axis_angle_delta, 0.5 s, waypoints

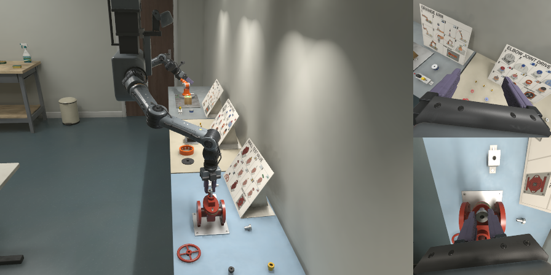R 418 -666 969, 0 0 -100, 98 17 0, 27. L 393 545 1208, 72 26 -64, 34 -94 0, 94. Base. Camera 223 -1958 1856, 12 90 -42, 99 -12 3

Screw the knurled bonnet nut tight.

right position: 0.1 0.0 0.0; rotation: 0.00 0.00 -1.00 5.0; gripper: 4.2
left position: 0.0 0.0 0.0
base: 0.0 0.0 0.0
